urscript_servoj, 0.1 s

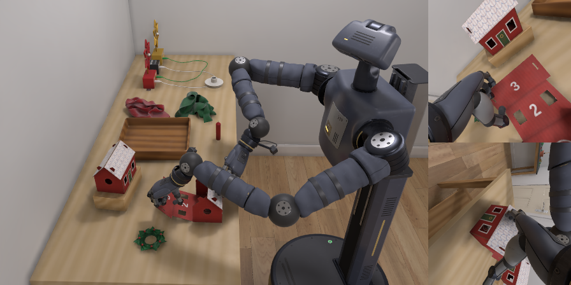R joints 92 29 -108 124 34 -63 20, 496 -26 98, 62 -29 -73, 25 95 -17, 96, tips 15 -36 106, 21 129 107, 4 131 108, -13 130 105, -31 124 85. L joints 63 11 -55 63 38 -70 25, 699 42 59, -4 2 -100, -96 29 4, 28, tips 16 -17 106, 16 -77 108, 6 -43 74, -10 -40 66, -21 -39 60. Torso joints 644. Base. Camera 679 1046 1022, -12 -81 -58, -99 15 -1
servoj([1.6118, 0.5102, -1.8792, 2.1569, 0.5905, -1.1038, 0.3490]) # right
rq_move(0) # right
set_thumb([0.015, -0.036, 0.106]) # right
set_index([0.021, 0.129, 0.107]) # right
set_middle([0.004, 0.131, 0.108]) # right
set_ring([-0.013, 0.130, 0.105]) # right
set_little([-0.031, 0.124, 0.085]) # right
servoj([1.1071, 0.1853, -0.9583, 1.1067, 0.6707, -1.2261, 0.4355]) # left
rq_move(181) # left
set_thumb([0.016, -0.017, 0.106]) # left
set_index([0.016, -0.077, 0.108]) # left
set_middle([0.006, -0.043, 0.074]) # left
set_ring([-0.010, -0.040, 0.066]) # left
set_little([-0.021, -0.039, 0.060]) # left
set_torso([0.644])
set_base([0.000, 0.000, 0.0000])

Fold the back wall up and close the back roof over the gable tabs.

servoj([1.6116, 0.5086, -1.8800, 2.1546, 0.5929, -1.1053, 0.3482]) # right
set_thumb([0.016, -0.036, 0.106]) # right
set_middle([0.005, 0.131, 0.109]) # right
set_little([-0.031, 0.124, 0.084]) # right
servoj([1.1071, 0.1883, -0.9570, 1.1151, 0.6715, -1.2315, 0.4376]) # left
rq_move(182) # left
set_index([0.016, -0.076, 0.107]) # left
set_middle([0.006, -0.044, 0.075]) # left
set_base([0.000, 0.000, 0.0005])
